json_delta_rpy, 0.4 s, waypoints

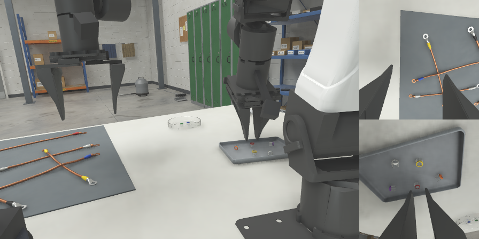R 293 -328 879, 34 -5 -94, 13 99 0, 19. L 270 -35 964, -2 -1 -100, -8 100 -1, 75. Camera -141 -97 1042, 95 -19 -26, -21 -98 -6

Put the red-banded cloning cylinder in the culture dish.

{"right": {"position": {"x": -0.1, "y": -0.7, "z": -10.4}, "rotation": {"roll": 0.0, "pitch": 0.0, "yaw": -0.1}}, "left": {"position": {"x": -0.2, "y": -0.1, "z": 0.0}}}
